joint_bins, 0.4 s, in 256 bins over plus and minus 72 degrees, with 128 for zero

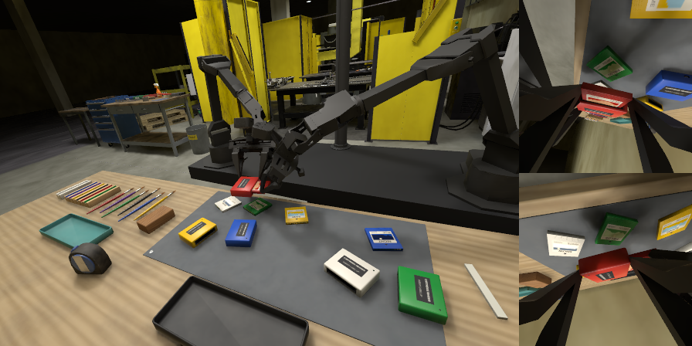R joints 66 6 118 -58 41 94, 338 -129 939, 69 16 -71, -22 98 1, 59. L joints 55 31 79 28 35 -41, 364 -60 933, 12 -65 -75, 98 20 -2, 56. Camera 830 245 1232, -74 -51 -43, -51 85 -13

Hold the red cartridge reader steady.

127 128 128 126 126 129 189 128 129 127 130 128 128 177
